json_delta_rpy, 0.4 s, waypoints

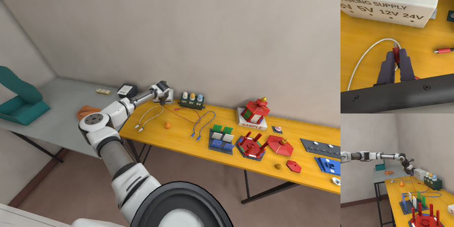R 875 204 76, 46 15 -88, 32 -95 0, 10. Camera 248 16 652, 67 14 -72, 20 -98 0

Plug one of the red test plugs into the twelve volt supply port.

{"arm": {"position": {"x": 22.1, "y": 31.2, "z": -14.0}, "rotation": {"roll": 0.0, "pitch": -0.2, "yaw": -21.5}, "grip": 0.00}}
